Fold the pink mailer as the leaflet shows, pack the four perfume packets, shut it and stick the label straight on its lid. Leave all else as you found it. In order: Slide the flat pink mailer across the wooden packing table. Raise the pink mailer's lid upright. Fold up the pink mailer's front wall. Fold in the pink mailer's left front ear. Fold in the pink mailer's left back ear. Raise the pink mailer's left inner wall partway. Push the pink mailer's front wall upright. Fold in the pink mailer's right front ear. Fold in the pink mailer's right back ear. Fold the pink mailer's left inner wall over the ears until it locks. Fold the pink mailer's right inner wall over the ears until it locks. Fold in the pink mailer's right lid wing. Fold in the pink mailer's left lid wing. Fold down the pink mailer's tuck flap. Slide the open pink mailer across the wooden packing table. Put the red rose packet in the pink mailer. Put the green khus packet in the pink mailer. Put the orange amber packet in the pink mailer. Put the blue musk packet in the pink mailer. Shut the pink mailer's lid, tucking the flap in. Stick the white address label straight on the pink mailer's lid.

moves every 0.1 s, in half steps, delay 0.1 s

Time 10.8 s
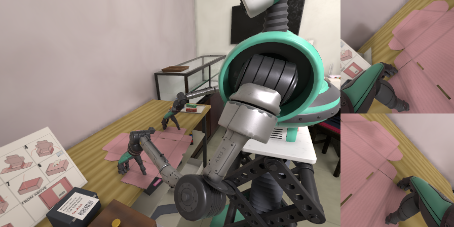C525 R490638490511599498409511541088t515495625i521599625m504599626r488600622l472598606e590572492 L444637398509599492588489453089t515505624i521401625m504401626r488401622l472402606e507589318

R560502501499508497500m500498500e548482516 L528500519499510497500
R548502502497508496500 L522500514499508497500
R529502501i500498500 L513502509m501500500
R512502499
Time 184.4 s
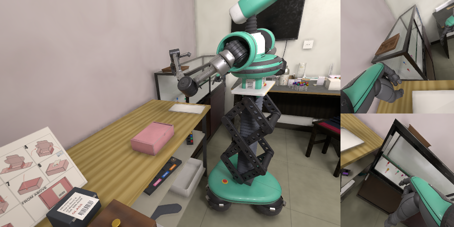C525 R598614631492600505415491552071t515488623i515605624m506543574r490540566l478539560e699577581 L505572585501599512501512401010t515469625i521446626m504444626r487441621l472410609e516569483

Lt500494500m500505500r500504500
Lt500494500m500504500r500505500
Lt500494500r500505500
Lt500494500r500504500
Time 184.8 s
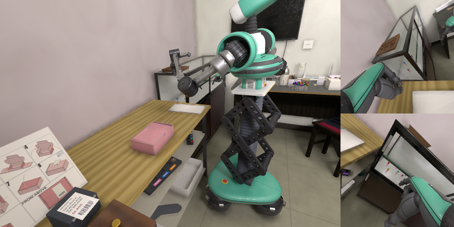C525 R598614631492600505415491552071t515488623i515605624m506543574r490540566l478539560e699577580 L504572585501599513501513401000t515462625i521449626m504449626r487447621l472410609e516569482

Lt500497499m500501499
Lt500494498i500503499m500502499
Lt501491497i500505498m500502499 B500501501
Lt501490496i499506497m500502499 B500504505
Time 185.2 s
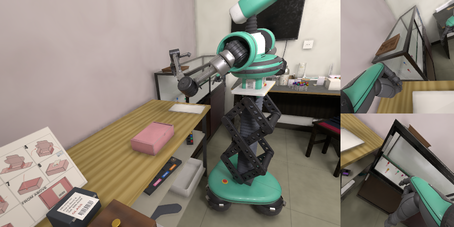C525 R598614631492600505415491552071t515488623i515605624m506543574r490540566l478539560e699577580 L504572585501599513501513401000t515459624i521449626m504450625r488449621l472410609e516569482

Lt501497499i499503499m500501500 B501510511
B501517517
L496500495 B501524524
B501529530
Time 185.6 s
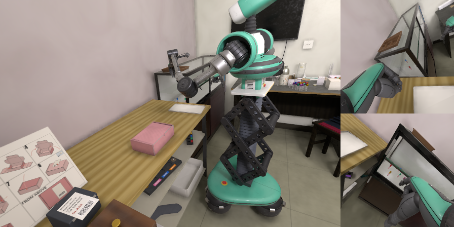C525 R588614625492600505413491548071t515488623i515605624m506543574r490540566l478539560e691577579 L497572575500599513506513401000t515459624i521449626m504451625r488449621l472410609e513569472

B501535536
B501540542
Li500503499 B501545547
B501549551
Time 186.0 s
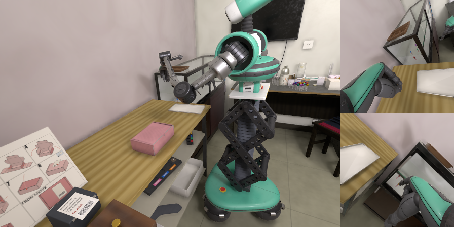C525 R564614608492600504407491537071t515488623i515605624m506543574r490540566l478539560e672577575 L480572547498599513518513402000t515459624i521449626m504451625r488449621l472410609e508569447

B501553555
B501556560
Lt500497499i500502499 B500560563
B500562565
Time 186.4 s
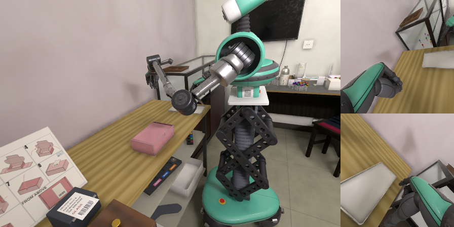C525 R534614578491600502402491520071t515488623i515605624m506543574r490540566l478539560e646577565 L461573504496599513535513407000t515459624i521449626m504451625r488449621l472410609e507569411

B500564567
Lt501496499i500503499 B500565568
B500566569
B501566569
